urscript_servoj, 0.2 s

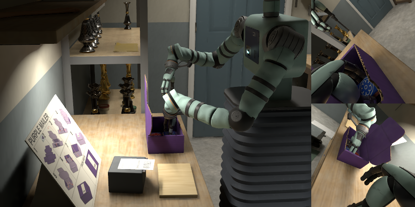R joints 15 50 -15 117 93 -86 3, 399 -228 939, 0 0 -100, 53 85 0, 55, tips 13 5 105, 18 73 105, 3 73 105. L joints 30 16 -37 87 75 -81 -20, 419 6 823, 5 1 -100, -12 99 0, 36, tips 11 -15 104, 19 -62 105, 4 -64 106. Torso joints 318. Base. Camera 578 1565 1452, -6 -95 -30, -100 7 0
servoj([0.2700, 0.8682, -0.2531, 2.0474, 1.6290, -1.5059, 0.0452]) # right
rq_move(80) # right
set_thumb([0.013, 0.005, 0.105]) # right
set_index([0.018, 0.073, 0.105]) # right
set_middle([0.003, 0.073, 0.105]) # right
servoj([0.5256, 0.2817, -0.6446, 1.5269, 1.3022, -1.4064, -0.3567]) # left
rq_move(142) # left
set_thumb([0.011, -0.015, 0.104]) # left
set_index([0.019, -0.062, 0.105]) # left
set_middle([0.004, -0.064, 0.106]) # left
set_torso([0.318])
set_base([0.000, 0.000, 0.0000])

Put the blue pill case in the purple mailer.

rq_move(79) # right
set_index([0.018, 0.074, 0.105]) # right
set_middle([0.003, 0.074, 0.105]) # right
servoj([0.5176, 0.2745, -0.6484, 1.5075, 1.2854, -1.3827, -0.3820]) # left
rq_move(190) # left
set_thumb([0.018, -0.055, 0.088]) # left
set_index([0.017, -0.037, 0.097]) # left
set_middle([0.004, -0.048, 0.100]) # left
set_base([0.000, 0.000, 0.0001])
